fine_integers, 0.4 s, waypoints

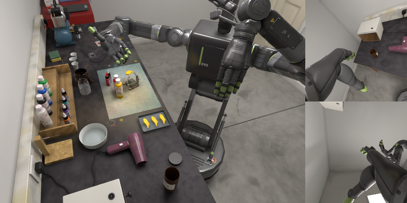R 488 -340 478, 67 15 73, 26 87 -42, 96, tips 15 -36 106, 21 130 107, 4 131 108, -13 131 105, -30 124 85. L 428 80 423, 0 0 -100, -100 0 0, 96, tips 15 12 123, 21 -106 124, 4 -106 125, -13 -107 122, -28 -104 102. Camera 998 96 856, -63 -30 -72, -44 90 1
48845,-33958,47772,-3291,6847,-4213,9600,1492,-3638,10617,2102,12957,10724,379,13063,10798,-1270,13105,10479,-3041,12362,8517,42843,7958,42318,-22221,22198,24,9600,1501,1196,12309,2111,-10563,12425,398,-10617,12531,-1256,-10692,12153,-2815,-10435,10223

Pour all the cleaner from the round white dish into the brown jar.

58914,-44520,36853,3590,14277,-2818,9600,1501,-3625,10637,2099,12972,10736,384,13063,10794,-1265,13115,10472,-3090,12472,8357,42857,7946,42338,-22220,22203,12,9600,1501,1196,12309,2111,-10563,12425,398,-10617,12531,-1256,-10692,12153,-2815,-10435,10223
